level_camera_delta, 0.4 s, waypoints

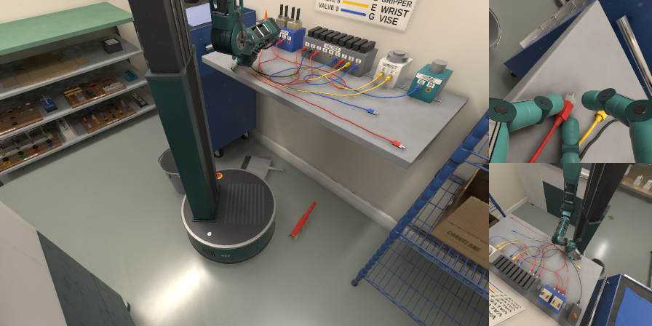R -54 492 1110, -42 60 68, 58 -41 71, 21, tips 0 -17 151, 19 11 152, -16 9 151. Base. Camera 1391, -2 72 69, 100 3 0

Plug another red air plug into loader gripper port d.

R501507499499500500496t500500502i496498500m501500502 B500500500
